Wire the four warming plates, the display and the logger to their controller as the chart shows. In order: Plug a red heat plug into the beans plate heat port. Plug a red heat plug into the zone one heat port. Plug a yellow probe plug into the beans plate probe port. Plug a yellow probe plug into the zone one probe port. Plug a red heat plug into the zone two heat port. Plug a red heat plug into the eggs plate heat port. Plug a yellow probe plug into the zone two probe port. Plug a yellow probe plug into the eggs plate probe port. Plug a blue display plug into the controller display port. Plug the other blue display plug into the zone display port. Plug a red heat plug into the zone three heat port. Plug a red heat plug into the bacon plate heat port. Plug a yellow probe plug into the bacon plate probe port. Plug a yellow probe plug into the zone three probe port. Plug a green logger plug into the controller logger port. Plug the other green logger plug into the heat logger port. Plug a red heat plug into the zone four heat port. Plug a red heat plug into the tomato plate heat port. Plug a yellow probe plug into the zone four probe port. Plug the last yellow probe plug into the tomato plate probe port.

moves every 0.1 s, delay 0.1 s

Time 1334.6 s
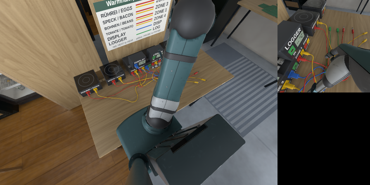C562 R540662392452579537587536534062t515493624i515597626m506544574e530536316 E469562

R543503505510510497500t500510500i500490500
R549504506511511496500t500509500i500489500
R551504506512511495500t500510500i500489500
R552504506512511495500t500510500i500495500
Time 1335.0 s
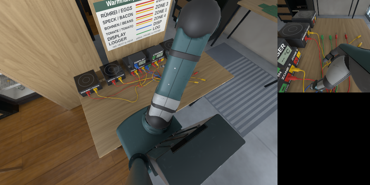C562 R556663395460575552592529527043t516505625i515583626m506544574e535539319 E469562

R552504506512511495500t500509500i500495500
R553503506512510494500t500503500i500499500
R553503506512509493500t500505499i500489498m500500499
R553504506511509493500t500502500i500498500m500500501
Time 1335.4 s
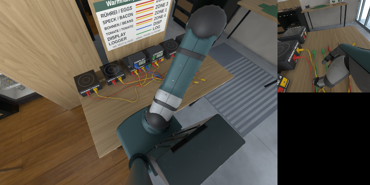C562 R581664399477566572597516516029t515515625i515576626m506544574e549547326 E469562

R552507506511508493500t500504499i500495499m499500500
R550513506511508493500t500502500i500504501m500500501
R546520505510507493500
R535528503507505495500
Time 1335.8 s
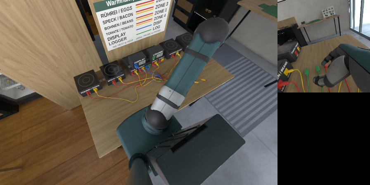C562 R600667403491556582600506507023t516519624i516571625m506543574e558556331 E469562

R522532501504503497500
R512529500503502498500
R506524499
R502513499
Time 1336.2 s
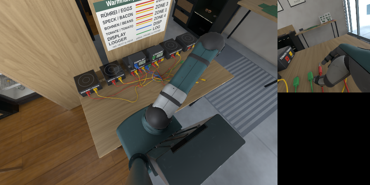C562 R611681404498550587600500502025t516519624i516574626m506544575e568574338 E469562

hold
R500500499
hold
hold
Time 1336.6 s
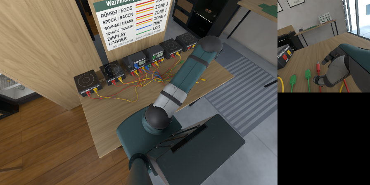C562 R612683404499550587600500502025t516519624i516574626m506544575e569575338 E469562

hold
R500501507500499500500
R499503516500498500500
R499505523500497500500
R499507526500497500500
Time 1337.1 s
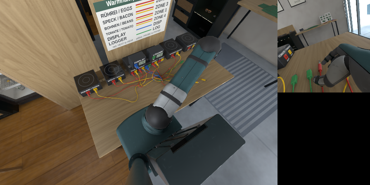C562 R611684407497550587600500503025t516519624i516574626m506544575e568576340 E469562

R499508524500497500500
R498509520500497500500
R499512512
R499514505
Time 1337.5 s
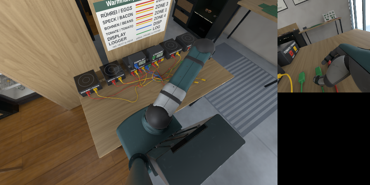C562 R611687418493550586600500507025t516519624i516574626m506544575e567581344 E469562

R496510504500499500500
R493505506500498500500
R493502508
R494502507500498500500i499500499
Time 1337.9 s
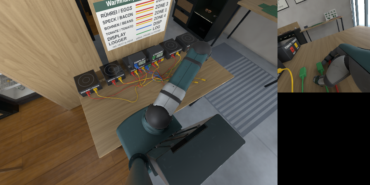C562 R609691420492550586600500509025t516519624i516574626m506543575e567586346 E469562

R496502504
R497501502
Rm500500499
hold
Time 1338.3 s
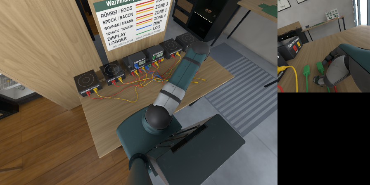C562 R607692422491550586599500511025t516519624i515575625m506544575e566586347 E469562

Ri500499500
hold
hold
R500501500
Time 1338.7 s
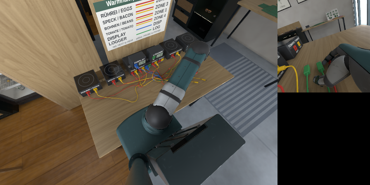C562 R607692422491550586599500511025t516519624i515574625m506544574e566586347 E469562

Ri500499501m499500500
R501501502
R502501504t500502500i500499500m500500501
R503501505t500509499i501492499m501500499
R503501505t500515497i501486497m501500497
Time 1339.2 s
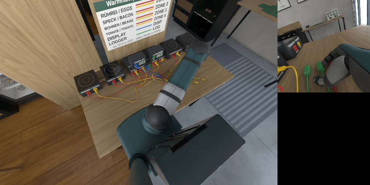C562 R608692423491550586599500511024t516519624i515574626m506543574e566586347 E469562

R503501504t501521495i502481495
R502501503t500513497i501488497m500500497
Ri500494499m500500497
Rt500507499i500494499m500500497
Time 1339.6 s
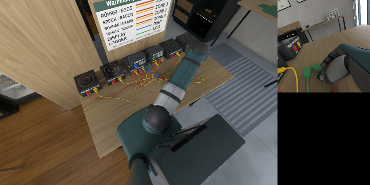C562 R609692425491550586599500511002t516534622i517560623m507543570e566587347 E469562

R500501501m500500497
Rt500506499i501495499m500500497
R500501501t499503500i500498500m500500497
Rt499501500i500499500m500500497
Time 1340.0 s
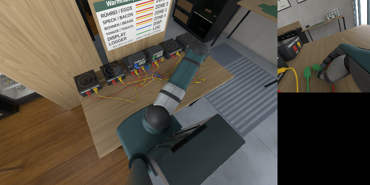C562 R609692425491550586599500511002t517535623i517560624m507544566e566587347 E469562

Rt499500500i499500500m500501498
Rt499500500i499501500m500501501
Rt499499501i499501501m500500503
Rt499499501i500502501m500499504
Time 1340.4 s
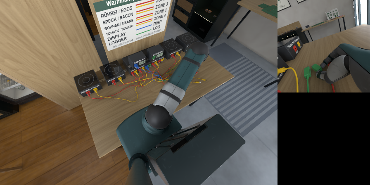C562 R609692425491550586599500511004t516534623i516561624m507544565e566587347 E469562

Rm500499504
Rt499500500i500501500m500500504
R501500499t499504499i500496499m500500501
R501499496500501500500t499505498i500495498m500501498
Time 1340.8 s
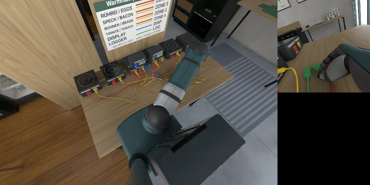C562 R609692425491550586599500511004t517533624i516562625m507543570e566587347 E469562

R500497493t499506498i500494498m500500497
R498496490m500500497
R494497490t500503500i500498500m500500497
R490499490t500501500i500499500m500501499
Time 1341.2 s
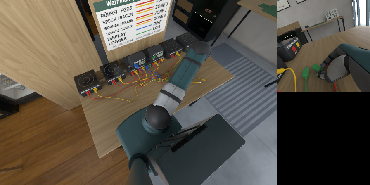C562 R609691422491550586600500510002t515535623i516560624m507544567e566585346 E469562

R488501492500499500500
R488504495i500498500m499500502
R492504498500499500500t500501500
Rt500502500i500498500
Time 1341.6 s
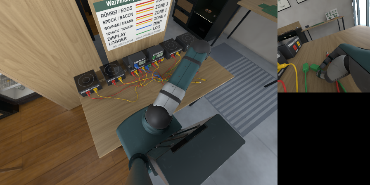C562 R604691418491550586599500511001t515536623i516560624m507544566e565584346 E469562

Rt500502499i500497499
Rt500503499i501496499m500500499
Rt500504499i501496499m500501498
hold
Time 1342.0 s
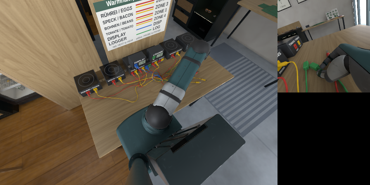C562 R604692418490550586599500511000t516538623i516557624m506544567e565584346 E469562

Rt499500500i500499500
Ri499500500
Rt499499501m500499501
Rm500500502
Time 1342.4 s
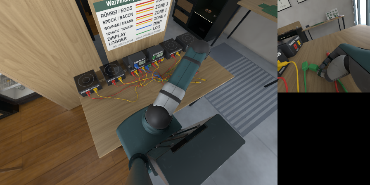C562 R604692418490550586599500511000t516539623i516557624m506545565e565584346 E469562

Rt500497501i500502501
Rt499491501i499507501m500499505
Rt499486501i499512501m500500504
Rt499486500i499511500m500501504
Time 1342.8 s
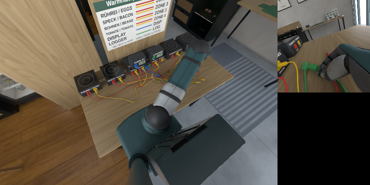C562 R604692418490550586599500511003t516534624i516561625m506544569e565584346 E469562

Rt499488500i500510500m500500502
Rt499491500i500507500m500500502
Rt499494500i500505500m500500502
Ri499503500m500500502
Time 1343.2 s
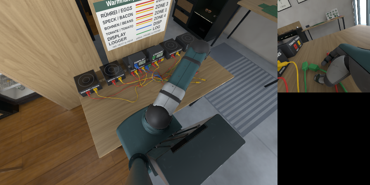C562 R604692418490550586599500511021t516522624i516571625m506544572e565584346 E469562

Rt499502500i499500500m500499502
Rt500510499i501493499m500499499
Rt500516498i501487498m500500497
Rt501519496i502483496m500500497
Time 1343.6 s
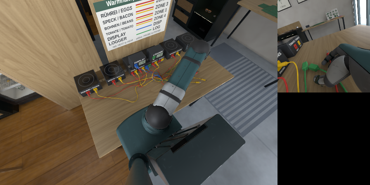C562 R604692418490550586599500511017t516525624i516570625m506543573e565584346 E469562

Rt499495501i499504501m500500502
Rm500500502
Rm500500502
R501498503t499493501m500500501
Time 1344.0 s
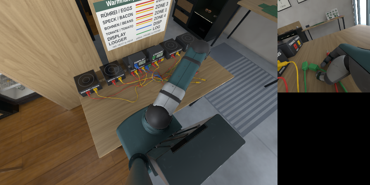C562 R604692418490550586599500511012t516529624i516567625m506543573e565584346 E469562

R502497506t499495500
R502498510500499500500t499498500
R502499513t499500500
R503501512t500501500
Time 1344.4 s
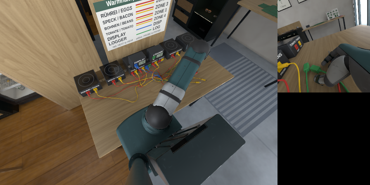C562 R604691421490550586599500512021t515521624i515571625m506543574e565584347 E469562

R502504508
R501504504500500500500
hold
hold
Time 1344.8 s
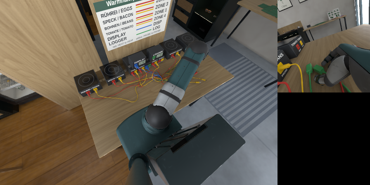C562 R605692425489550586599500513020t515522624i515571625m506543574e565586348 E469562

Rt500503500i500497500m500501501
Rt500505500i500495500
hold
Rt500504500i500495500
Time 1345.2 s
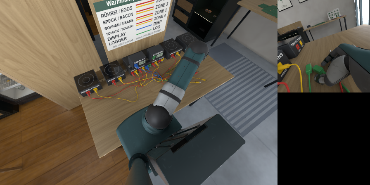C562 R606692424489550586599499513015t515525624i515568625m506543573e565586348 E469562

Rt500504500i500495500
Rt500504500i500495500
Rt500504500i500495500
Rt500504500i501495500
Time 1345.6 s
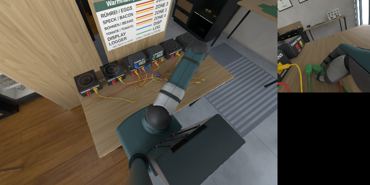C562 R606692424489550586599499512009t515529624i515563626m506543573e565586348 E469562

Rt500503499i500496499
Rt501511497i502488496m500500498
Rt501519494i503481493m500500497
Rt502521493i504479492m500500497
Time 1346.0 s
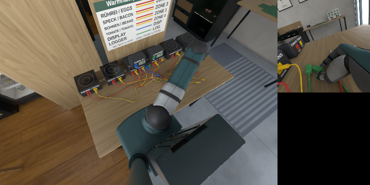C562 R606692424489550586599500512005t516531624i516560625m506543573e565586348 E469562

Rm500500497
Rm500500497
Rm500500497
Ri500480492m500500497
